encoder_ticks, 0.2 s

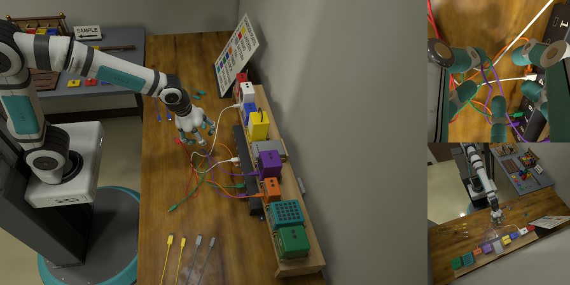R joints -6 1 122 3 37 48, 550 62 116, 34 7 -94, 69 -70 20, 52, tips 0 -34 147, 33 -10 147, 20 28 147, -20 27 147, -32 -10 147. Torso joints 470. Base. Camera 507 -608 906, 9 62 -78, 99 -13 1
1976,2062,3432,2080,2469,2593,52,0,-34,147,33,-10,147,20,28,147,-20,27,147,-32,-10,147,470,0,0,2048

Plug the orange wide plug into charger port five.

1896,2090,3423,1935,2491,2599,52,0,-34,147,33,-10,147,20,28,147,-20,27,147,-32,-10,147,470,0,0,2048
